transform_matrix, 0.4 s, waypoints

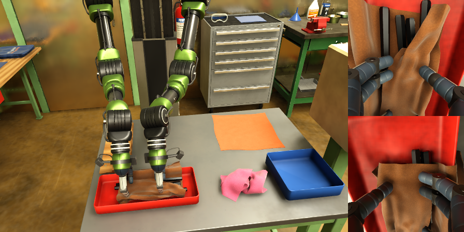R 746 -42 886, 0 0 -100, -100 -10 0, 37, tips 0 -28 146, 12 26 147, -12 26 147. L 732 72 887, 0 0 -100, 99 10 0, 37, tips 0 28 145, 12 -27 147, -12 -26 147. Base. Camera 1353 162 1560, -84 -4 -54, -3 100 -4
right matrix: 0.099 -0.995 -0.001 0.746 -0.995 -0.099 0.001 -0.042 -0.001 0.001 -1.000 0.886; gripper: 0.037; thumb: 0.000 -0.028 0.146; index: 0.012 0.026 0.147; middle: -0.012 0.026 0.147
left matrix: -0.100 0.995 0.004 0.732 0.995 0.100 0.002 0.072 0.002 0.004 -1.000 0.887; gripper: 0.037; thumb: 0.000 0.028 0.145; index: 0.012 -0.027 0.147; middle: -0.012 -0.026 0.147
base: 0.000 0.000 0.000

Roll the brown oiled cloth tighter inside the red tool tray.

right matrix: 0.099 -0.995 0.007 0.746 -0.995 -0.099 0.000 -0.041 0.001 -0.007 -1.000 0.882; gripper: 0.020; thumb: 0.000 -0.016 0.143; index: 0.012 0.017 0.144; middle: -0.012 0.017 0.144
left matrix: -0.100 0.995 0.011 0.731 0.995 0.100 0.002 0.073 0.001 0.012 -1.000 0.881; gripper: 0.020; thumb: 0.000 0.016 0.142; index: 0.012 -0.017 0.145; middle: -0.012 -0.017 0.145
